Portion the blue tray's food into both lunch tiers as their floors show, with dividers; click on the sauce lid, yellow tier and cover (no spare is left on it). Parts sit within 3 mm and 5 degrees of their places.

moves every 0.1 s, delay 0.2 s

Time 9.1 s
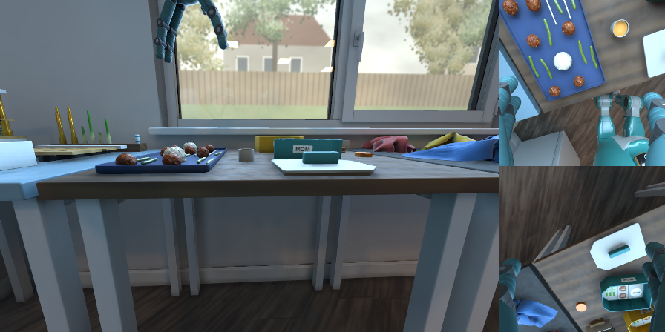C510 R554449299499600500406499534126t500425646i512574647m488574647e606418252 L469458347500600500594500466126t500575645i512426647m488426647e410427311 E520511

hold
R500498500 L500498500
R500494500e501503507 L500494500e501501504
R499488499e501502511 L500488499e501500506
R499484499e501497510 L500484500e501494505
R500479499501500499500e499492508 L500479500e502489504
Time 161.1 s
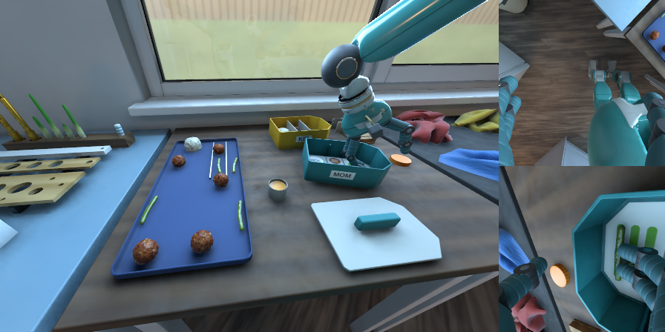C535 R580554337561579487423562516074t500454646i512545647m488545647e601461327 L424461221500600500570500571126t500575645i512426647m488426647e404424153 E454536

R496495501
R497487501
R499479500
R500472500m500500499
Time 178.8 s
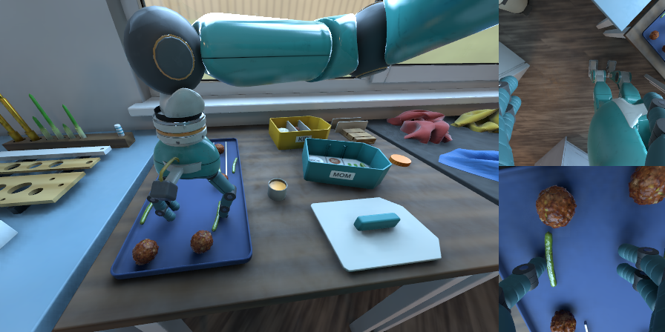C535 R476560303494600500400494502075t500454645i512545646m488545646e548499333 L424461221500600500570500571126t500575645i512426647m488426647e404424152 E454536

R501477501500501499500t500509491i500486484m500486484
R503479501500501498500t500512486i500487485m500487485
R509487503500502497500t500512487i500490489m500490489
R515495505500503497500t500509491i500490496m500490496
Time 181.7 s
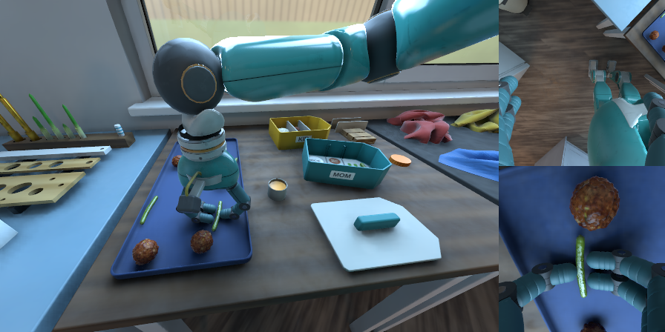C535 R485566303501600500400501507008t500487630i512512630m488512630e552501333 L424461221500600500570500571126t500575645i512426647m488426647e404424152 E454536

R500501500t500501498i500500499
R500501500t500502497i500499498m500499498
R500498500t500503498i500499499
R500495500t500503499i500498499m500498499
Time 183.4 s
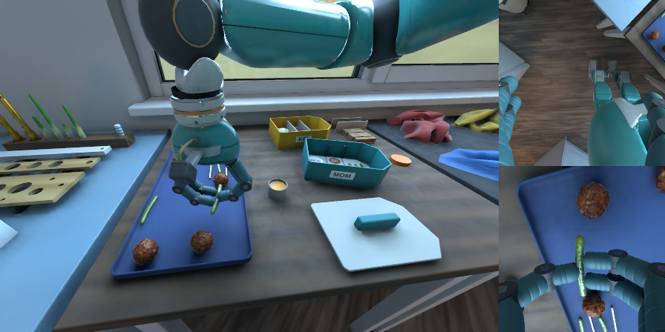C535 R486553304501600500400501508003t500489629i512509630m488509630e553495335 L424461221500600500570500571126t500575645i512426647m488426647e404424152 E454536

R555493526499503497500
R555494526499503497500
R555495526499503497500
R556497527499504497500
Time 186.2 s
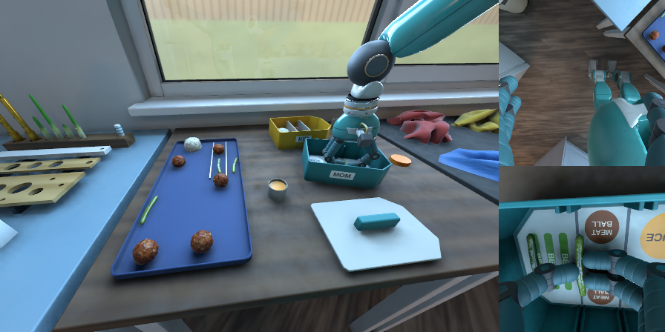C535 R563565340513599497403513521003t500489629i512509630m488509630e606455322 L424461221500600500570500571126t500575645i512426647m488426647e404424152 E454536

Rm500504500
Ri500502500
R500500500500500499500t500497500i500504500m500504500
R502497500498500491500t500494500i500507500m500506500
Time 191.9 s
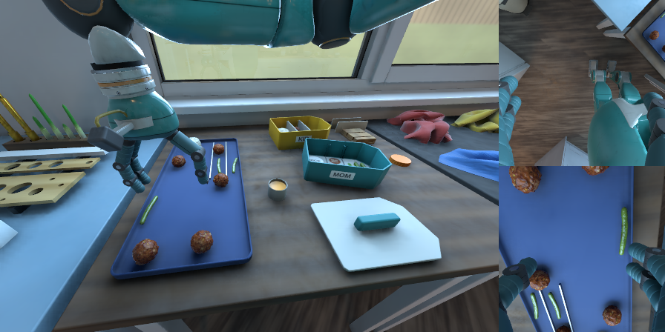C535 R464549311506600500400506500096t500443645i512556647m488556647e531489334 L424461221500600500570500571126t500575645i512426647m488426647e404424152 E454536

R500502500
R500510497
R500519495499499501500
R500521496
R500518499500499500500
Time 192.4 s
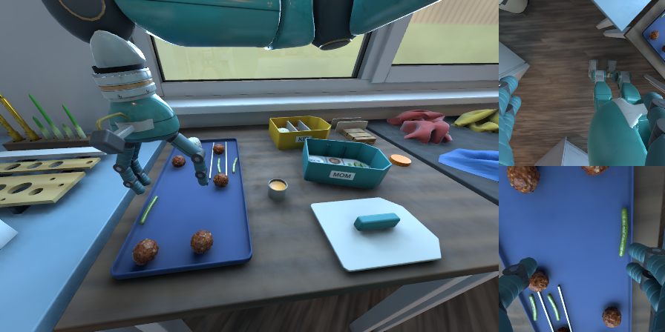C535 R464551310506600500400506500096t500443645i512556647m488556647e531490333 L424461221500600500570500571126t500575645i512426647m488426647e404424152 E454536

R500513500
R501508500
R504504500
R507502500
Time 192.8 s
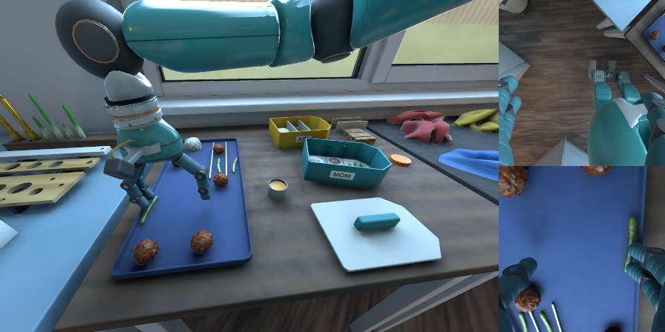C535 R464559309506600500400506498096t500443645i512556647m488556647e531494332 L424461221500600500570500571126t500575645i512426647m488426647e404424152 E454536

R509501500e507497503
R510501501i500499500m500499500e508496504
R511501501
R511501500i500498500m500498500
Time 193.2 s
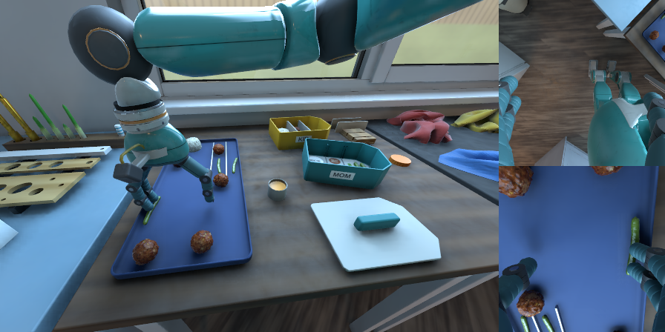C535 R466560309505600500400505498097t500443645i512557647m488557647e534494333 L424461221500600500570500571126t500575645i512426647m488426647e404424152 E454536

R511501500
R509501500
R506501500i500498500
hold
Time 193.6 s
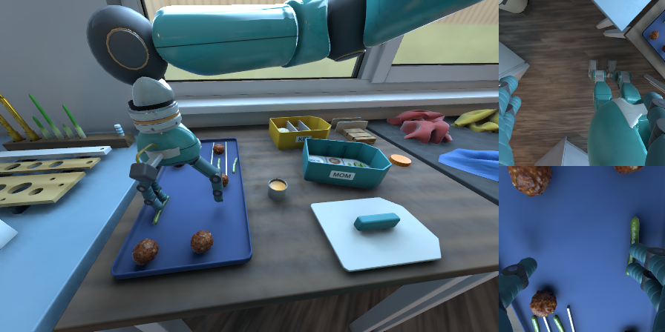C535 R471560309505600500400505498097t500443645i512557647m488557646e538493334 L424461221500600500570500571126t500575645i512426647m488426647e404424152 E454536

hold
hold
R500497500m500499500
R500492500
R499485500
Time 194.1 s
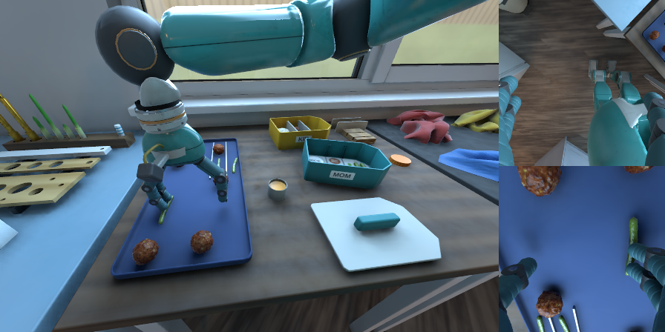C535 R472560309505600500400505498096t500443645i512556646m488556646e539493334 L424461221500600500570500571126t500575645i512426647m488426647e404424152 E454536

R499480500500498500500t500504500i500495500m500495500
R499478500500489499500t500512500i500488498m500487498
R498480500500477499500i500488498
R496487499500464499500t500509499i500487492m500487492
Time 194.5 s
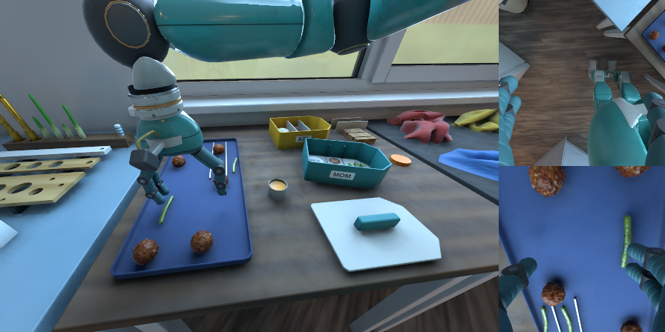C535 R472554309505600500400505497094t500443645i512554646m488555646e539490335 L424461221500600500570500571126t500575645i512426647m488426647e404424152 E454536

R494495498500455499500t500505497i500485485m500486485
R492499497500450499500t500504496i500488487m500488487
R490499498501449499500t500506493i500489492m500489492
R490500498501449499500t500509489i500490497m500490497
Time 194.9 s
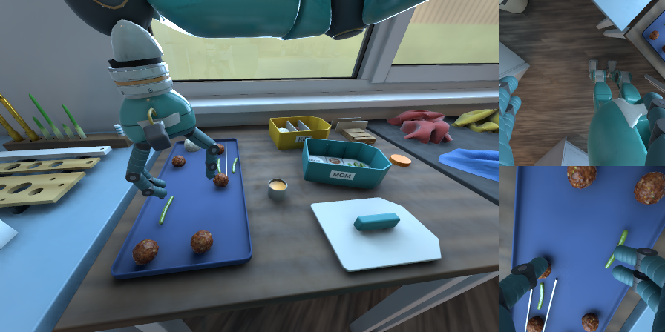C535 R471548309506600503414507450065t500455644i512537639m488537639e536485336 L424461221500600500570500571126t500575645i512426647m488426647e404424152 E454536

R491500498501450499500t500512488i500489499m500489499e492490500
R491500497500449499500t500510491i500494499m500494499e494489500
R491500497500449500500t500507496i500495500m500495500e496491500
R491500498501449500500t500505499m500497500
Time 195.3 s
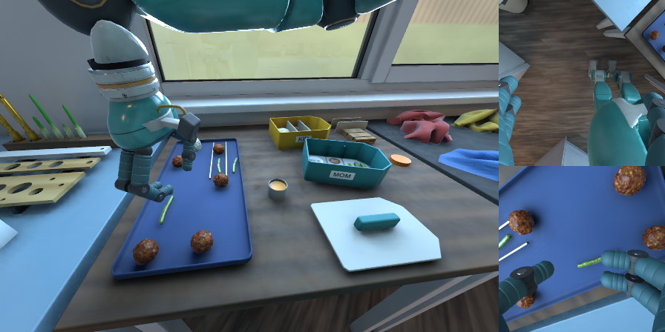C535 R466548308502600508472509404041t500466634i512524631m488524631e532482336 L424461221500600500570500571126t500575645i512426647m488426647e404424152 E454536

R492501498501449500500t500505500
R491500498500449500500t500508500
R491500498500450501500t500504499i500499499
R493502499500453501500t500503500i500499500
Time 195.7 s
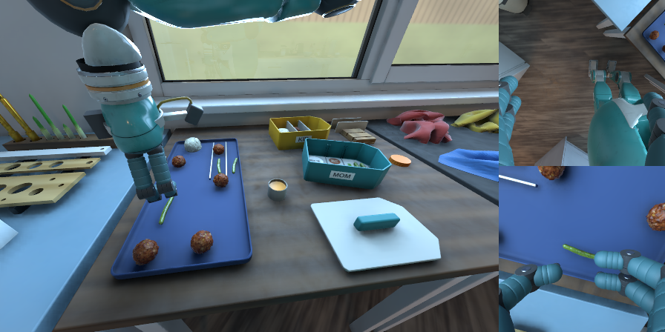C535 R462548307496600509546510412029t500474629i512519631m488519630e530479336 L424462221500600500570500571126t500575645i512426647m488426647e404424152 E454536

R494503499500458501500t500500499i500498500m500499500
R496503499500469500500t500502499i500497499m500497499
R498503499500479500500t500501500i500499500m500499500
R499502500500489500500t500502501i500501500m500501500
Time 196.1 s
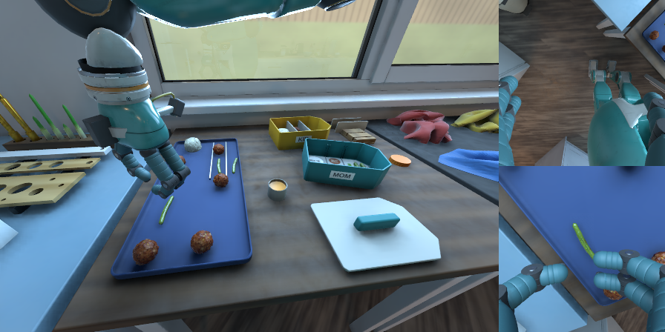C535 R459549306490599504592511462023t500478629i512518630m488518630e531477336 L424461221500600500570500571126t500575645i512426647m488426647e404424152 E454536

hold
hold
hold
R501507502500496501500t500501500i500499500m500499500
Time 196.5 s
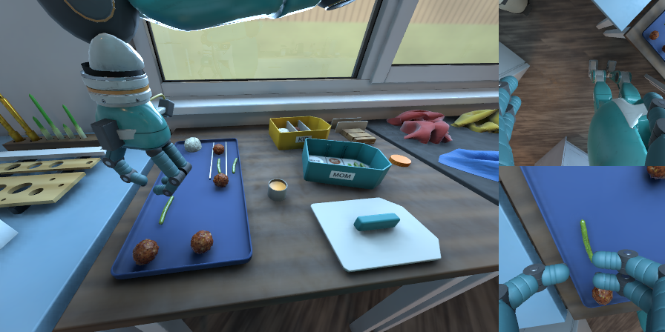C535 R458550306489599502598511481021t500480629i512518630m488518630e531477336 L424461221500600500570500571126t500575645i512426647m488426647e404424152 E454536

R501516503500491501500t500503498i500498499m500498499
R501523505501488501500t500501500i500499500m500499500
R500526505501487501500t500502499i500498499m500498499
R500525503500491500500t500502500
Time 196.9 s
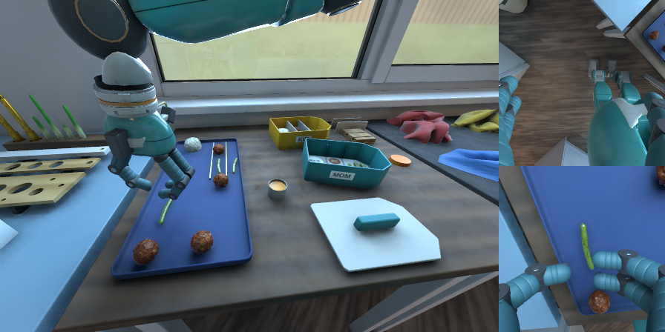C535 R458554307488599501599512489019t500482629i512517630m488518630e532478336 L424461221500600500570500571126t500575645i512426647m488426647e404424152 E454536

R500523501500496500500t500500501i500500501m500500501
R500517500t500502500i500499500m500499500
R501512500t500499501i500500501m500500501
R500505500
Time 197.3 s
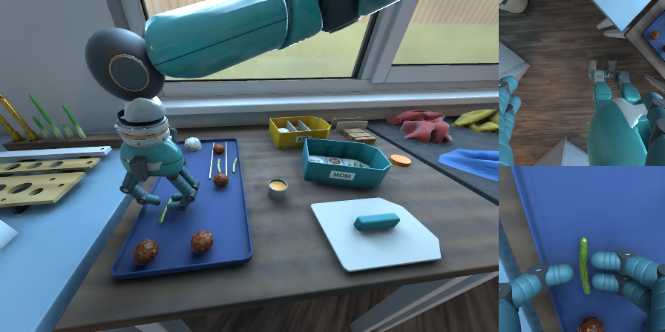C535 R458565308487599501599513501017t500483629i512516630m488517630e532484335 L424461221500600500570500571126t500575645i512426647m488426647e404424152 E454536

hold
Rt500504500i500497501m500497501
Ri500496501m500496501
Rt500505500
Rt500504500i500496501m500496501
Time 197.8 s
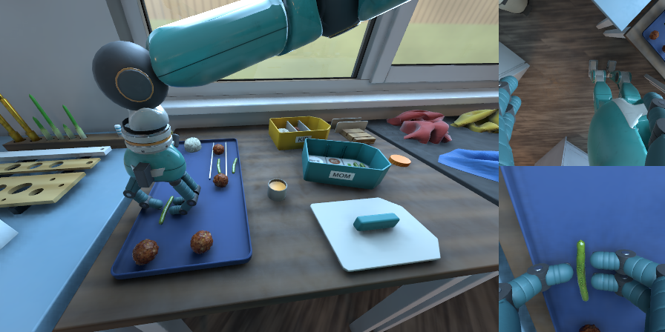C535 R459566308487599501599513501015t500483629i512515630m488516629e532485335 L424462221500600500570500571126t500575645i512426647m488426647e404424152 E454536

Rt500503500i500496501m500496501
Rt500503500i500496501
Rt500499500i500501501m500501501
Rt500501498i500500499m500501500
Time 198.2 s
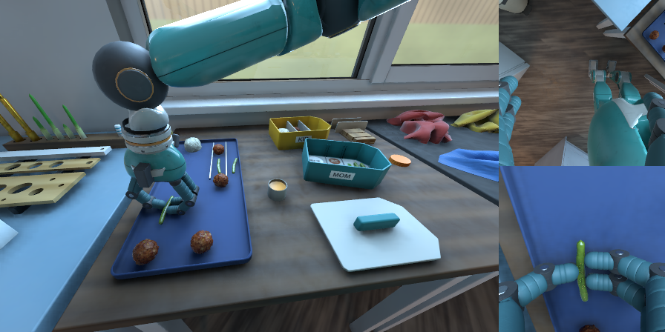C535 R459566308487599501599513501005t500488630i512510630m488510630e532485335 L424462221500600500570500571126t500575645i512426647m488426647e404424152 E454536

Rt500502497i500499499m500500499
R500499500t500503498m500498500
R500496500
R499491500t500502500
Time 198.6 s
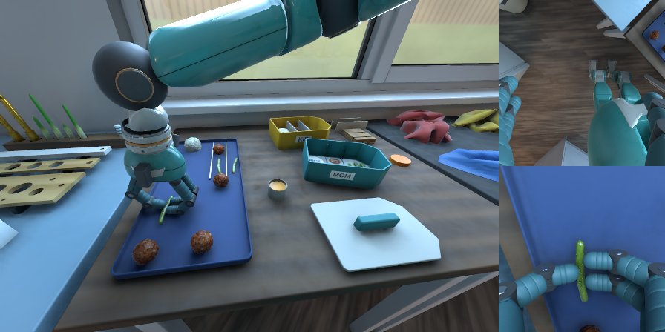C535 R459566308487599501599513501004t500489628i512509629m488510629e532485335 L424462221500600500570500571126t500575645i512426647m488426647e404424152 E454536

R499488500i500498499m500498499e500490503
R500486500
R501486500t500502499
R500490500
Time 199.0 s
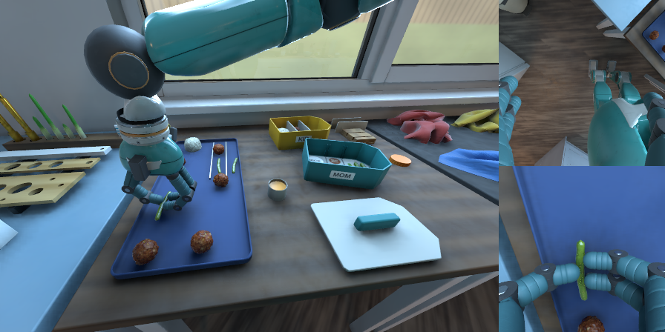C535 R458562308487599501599513501003t500489629i512509630m488509630e532483335 L424461221500600500570500571126t500575645i512426647m488426647e404424152 E454536

hold
hold
R500500500
R500498500
R503488501500503500500
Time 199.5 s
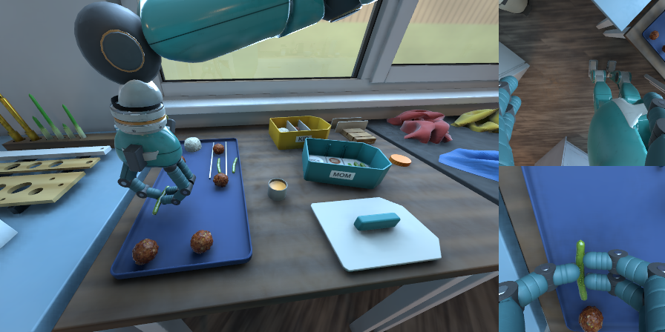C535 R458559308487599501599513501003t500489629i512509630m488509630e532480336 L424461221500600500570500571126t500575645i512426647m488426647e404424152 E454536

R508478503500508500500
R521480507500520500500
R536488511500534500500
R548494514500544500500
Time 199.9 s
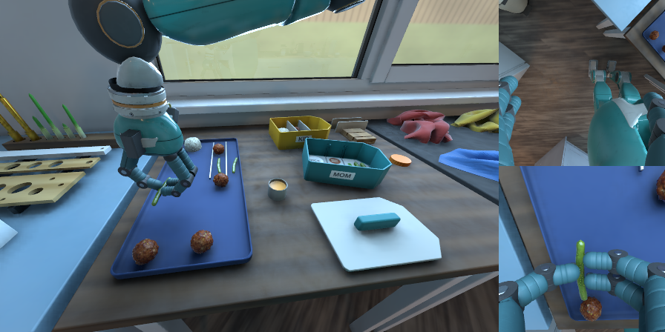C535 R461552309487599502599513492003t500489629i512509630m488509630e534477337 L424461221500600501570500571126t500575645i512426647m488426647e404424152 E454536

R553495516500549500500
R554496516499551500500
R553496516499551500500
R554496517500551499500
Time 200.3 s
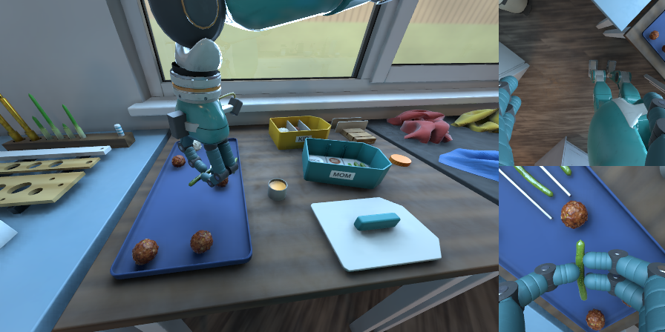C535 R482549315491599509573513433003t500489629i512509630m488509630e551475340 L424461221500600500570500571126t500575645i512426647m488426647e404424152 E454536

R553496516500551499500
R553497516500551499500
R554497516500551499500
R554498516500551500500
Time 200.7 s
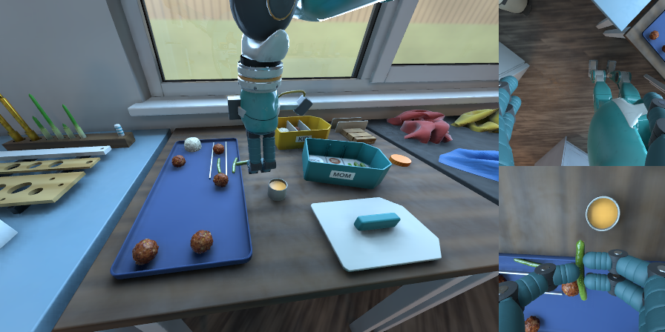C535 R506548323500599513506513401003t500489629i512509630m488509630e571470339 L424461221500600501570500571126t500575645i512426647m488426647e404424152 E454536

R553499516500551500500
R554500516500551499500
R554500516500551499500
R553500516500551499500
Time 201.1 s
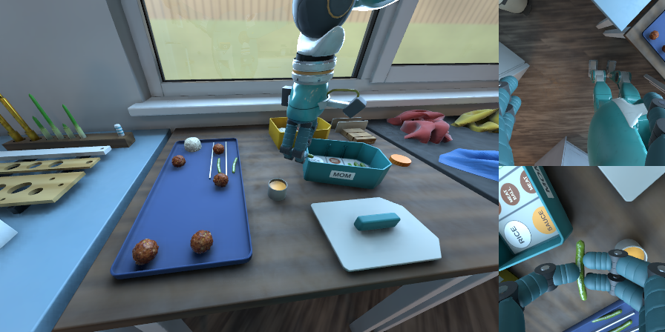C535 R530547330509599509435513425003t500489629i512509630m488509630e591460332 L424461221500600501570500571126t500575645i512426647m488426647e404424152 E454536

R552500516500549500500t500502500m500497499
R545502513500542500500
R537504511500535499500
R526505508500525499500
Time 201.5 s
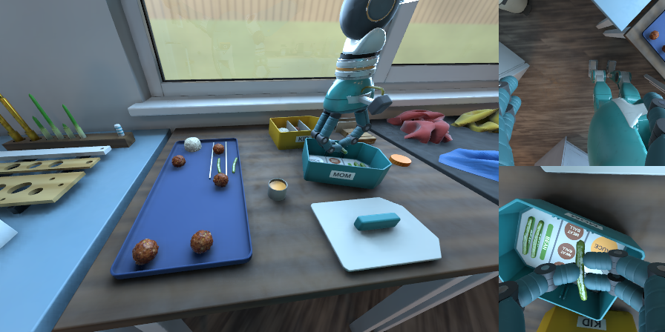C535 R553547336513599501402513488003t500489629i512509630m488509630e603447322 L424461221500600500570500571126t500575645i512426647m488426647e404424152 E454536

R515505505501515500500
R507503502501507500500
R502501501500502500500
R500500500
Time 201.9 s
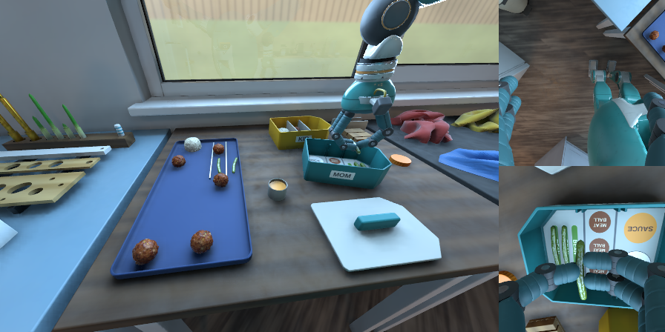C535 R563549339513599497403513520003t500489630i512509630m488509630e606442317 L424461221500600500570500571126t500575645i512426647m488426647e404424152 E454536

hold
R500501500
R500509500
R500518499
R500522499
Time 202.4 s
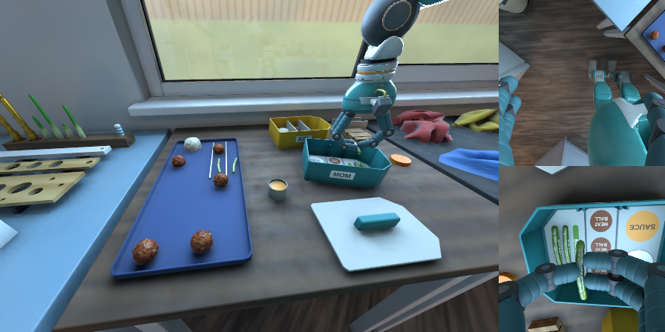C535 R563549339513599497403513521003t500489630i512509630m488509630e607441317 L424461221500600500570500571126t500575645i512426647m488426647e404424152 E454536

R500521500
R500520500i500497500m500497498
R500519500
R500515500
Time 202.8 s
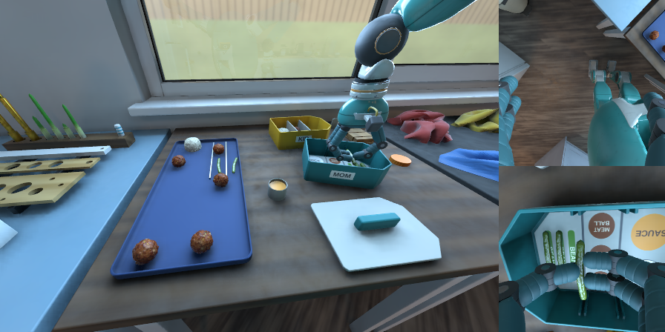C535 R563558339513599497403513521003t500489630i512509630m488509630e605447320 L424461221500600500570500571126t500575645i512426647m488426647e404424152 E454536

R500510500i500498499
R500505500t500501499i500500499m500499499
R500502500t500499500i500501500m500501500
Rt500498500i500503500m500502500
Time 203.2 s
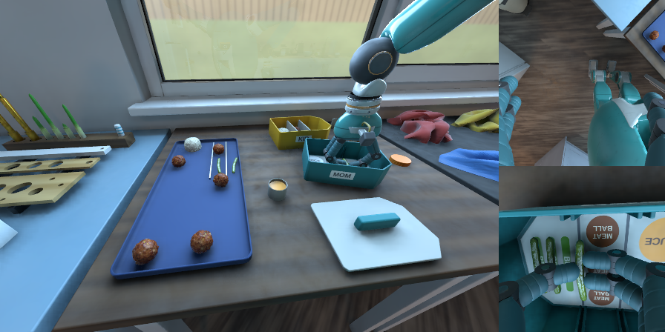C535 R563564339513599497403513521003t500489630i512509631m488509630e604452323 L424461221500600500570500571126t500575645i512426647m488426647e404424152 E454536

Rt500496500i500504500m500504500
Rt500496500i500504500m500504500
Ri500503500
Ri500502500
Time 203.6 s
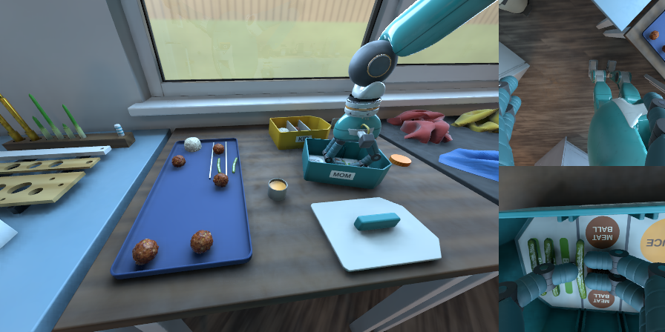C535 R563565339513599497403513521007t500487630i512511631m488511630e604452323 L424461221500600500570500571126t500575645i512426647m488426647e404424152 E454536

R500499500500500498500t500497500i500504500m500504501
R502497501498500490500t500494500i500506500m500507501
R504494501496499482500t500497500i500503500m500504500e485516514 Le500499500
R506491502495499477500t500490500i500510500m500510500e481518516
